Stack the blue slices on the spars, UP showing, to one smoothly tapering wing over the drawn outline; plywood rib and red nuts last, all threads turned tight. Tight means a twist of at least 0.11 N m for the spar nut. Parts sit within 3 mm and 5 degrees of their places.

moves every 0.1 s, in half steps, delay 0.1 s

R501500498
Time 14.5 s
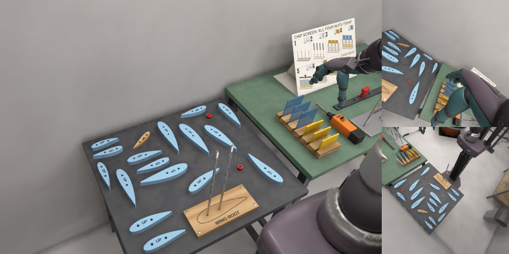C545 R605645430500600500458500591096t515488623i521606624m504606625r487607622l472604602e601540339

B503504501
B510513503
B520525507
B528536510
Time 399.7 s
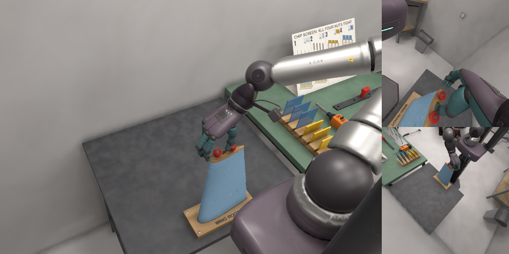C545 R525670393500600500413500450057t519510625i524583625m506582625r490540566l479539559e628584392

R488398517t498496499e517514493
R479382525t497507500e509520505
R476382528t497510500e495506509
R480408523e490500511
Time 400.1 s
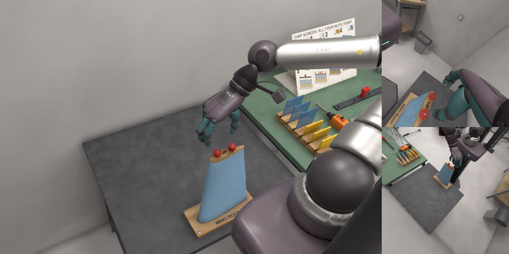C545 R523651397500600500413500451060t516507624i524583625m506582625r490540566l479539559e629586392

R487436515e490502511
R494468504
R497486501
hold
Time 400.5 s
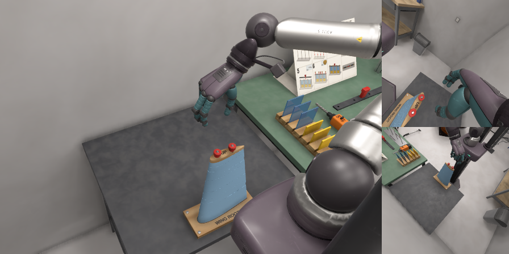C545 R521643399500600500413500450057t515510624i524583625m506582625r490540566l479539559e628586393

hold
hold
hold
hold
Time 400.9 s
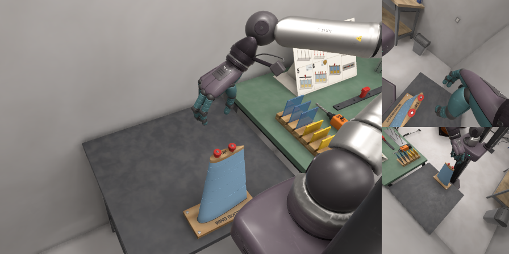C545 R521643399500600500413500450057t515510624i524583625m506582625r490540566l479539559e628586393

hold
hold
hold
hold
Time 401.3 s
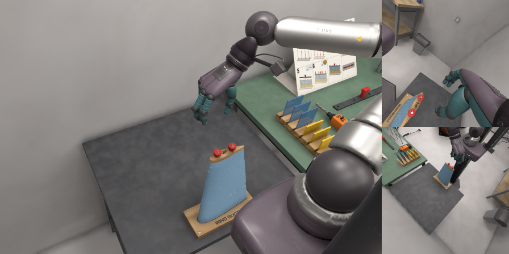C545 R521643399500600500413500450057t515510624i524583625m506582625r490540566l479539559e628586393

done
